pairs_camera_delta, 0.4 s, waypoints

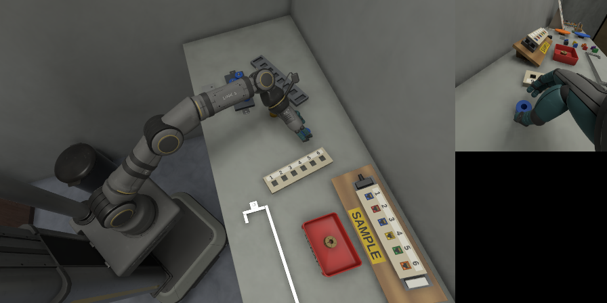R 250 -74 775, 65 21 73, 21 87 -44, 43, tips 13 12 105, 17 67 106, 4 67 105. Base. Camera 1536, -12 -43 -90

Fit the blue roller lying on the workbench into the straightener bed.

position x=+6 y=+11 z=+20 rotation rx=+0.1 ry=-0.4 rz=+0.2 grip=+1 thumb thumb_x=+0 thumb_y=+0 thumb_z=+0 index index_x=+0 index_y=+0 index_z=+0 middle middle_x=+0 middle_y=+0 middle_z=+0
